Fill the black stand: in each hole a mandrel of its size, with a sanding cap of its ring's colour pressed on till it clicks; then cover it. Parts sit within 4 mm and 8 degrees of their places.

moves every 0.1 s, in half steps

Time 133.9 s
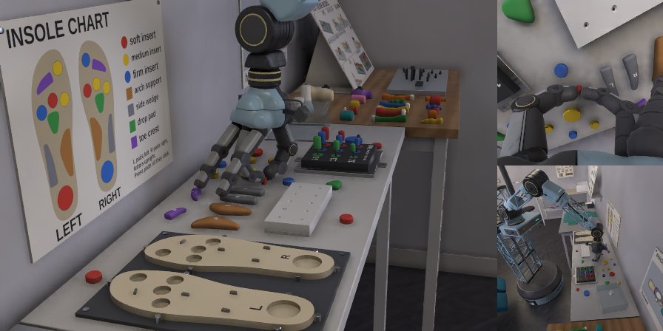C519 R504597525496600496425494434004t500484658i530624657m500511661r470625657e581452483

Rt500499499i500495504r500494505
Rt500502499i500495504m500498499
Ri500497503
Ri500497503r500497502
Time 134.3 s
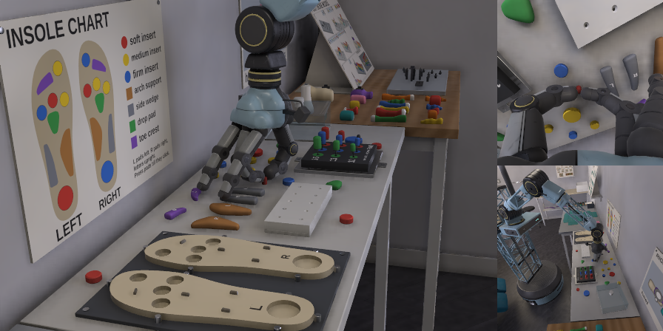C519 R504597525496600496425494434004t500484657i530619661m500511660r470619662e581452483

Rt500501500i500497503r500497502
hold
R500498500
R500496500
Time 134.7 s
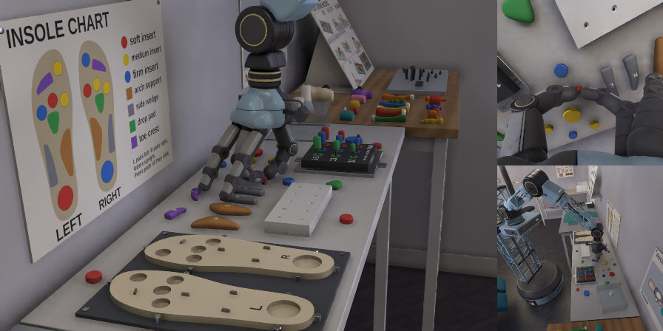C519 R504597525496600496425494434004t500484657i530616664m500511660r470616664e581452483

Ri500501499
Rt500501500
hold
Ri500499501
